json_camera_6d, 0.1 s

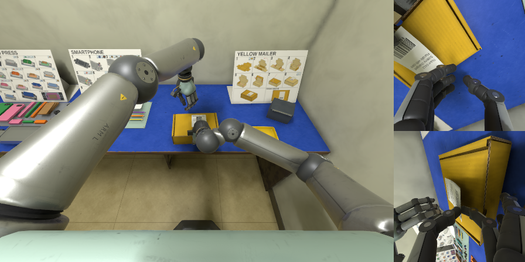R 5 -22 687, -13 -23 96, 1 97 24, 0, tips 0 -5 142, 23 82 143, 0 8 146, -23 83 143. L -54 -139 753, -1 61 79, -79 -49 37, 14, tips 0 16 145, 23 -15 147, 0 -15 146, -23 -15 146. Base. Head 0 52. Camera 640, 0 -61 -79
{"right": {"position": [0.005, -0.022, 0.687], "rotation": [0.992, -0.044, 0.120, 0.014, 0.972, 0.235], "gripper": 0.000, "thumb": [0.000, -0.005, 0.142], "index": [0.023, 0.082, 0.143], "middle": [0.000, 0.008, 0.146], "ring": [-0.023, 0.083, 0.143]}, "left": {"position": [-0.054, -0.139, 0.753], "rotation": [-0.615, 0.619, -0.489, -0.788, -0.489, 0.373], "gripper": 0.014, "thumb": [0.000, 0.016, 0.145], "index": [0.023, -0.015, 0.147], "middle": [0.000, -0.015, 0.146], "ring": [-0.023, -0.015, 0.146]}, "base": [0.000, 0.000, 0.000], "head": [0.001, 0.907]}

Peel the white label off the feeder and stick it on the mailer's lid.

{"right": {"position": [0.005, -0.022, 0.687], "rotation": [0.992, -0.044, 0.120, 0.015, 0.972, 0.235], "gripper": 0.000, "thumb": [0.000, -0.001, 0.139], "index": [0.023, 0.082, 0.143], "middle": [0.000, 0.001, 0.144], "ring": [-0.023, 0.083, 0.143]}, "left": {"position": [-0.054, -0.139, 0.753], "rotation": [-0.615, 0.619, -0.489, -0.788, -0.489, 0.374], "gripper": 0.018, "thumb": [0.000, 0.019, 0.146], "index": [0.023, -0.018, 0.148], "middle": [0.000, -0.018, 0.147], "ring": [-0.023, -0.018, 0.147]}, "base": [0.000, 0.000, 0.000], "head": [0.001, 0.907]}
